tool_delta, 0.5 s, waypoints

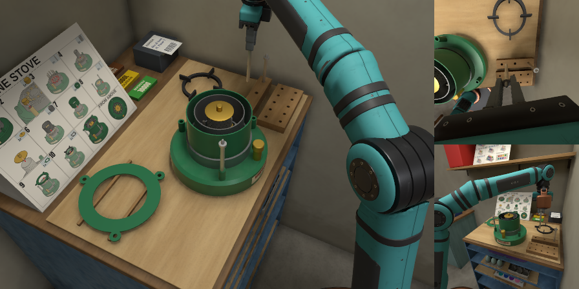R 91 583 864, 0 100 0, 28 0 96, 17. Camera 827, 0 75 66, 100 0 0

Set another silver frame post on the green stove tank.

R614329476500500500493
